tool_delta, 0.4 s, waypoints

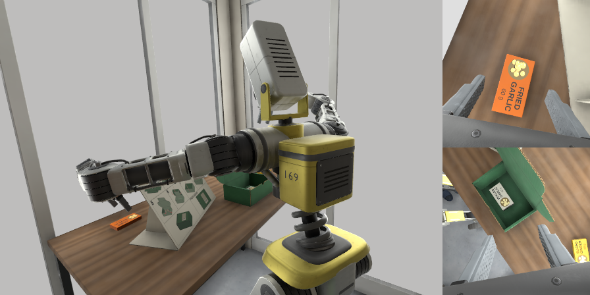R 224 67 1146, -33 93 -17, -47 0 88, 60. L -439 356 814, 25 88 40, 85 0 -53, 85. Base. Camera 438, -1 17 99, 100 7 0

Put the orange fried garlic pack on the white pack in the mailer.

R500500500 L480501549497500505495 B500500500
